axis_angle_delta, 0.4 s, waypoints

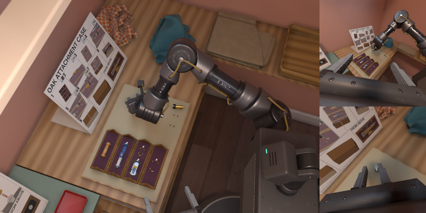R 589 -400 77, 43 -57 -70, -80 -60 0, 30. L 386 89 409, 42 -83 -37, -90 -42 -8, 110. Camera 381 379 1461, 6 -48 -88, -99 -15 2

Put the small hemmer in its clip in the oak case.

right position: 0.3 -1.5 -1.2; rotation: -0.26 -0.24 0.93 2.8
left position: 0.0 0.1 0.0
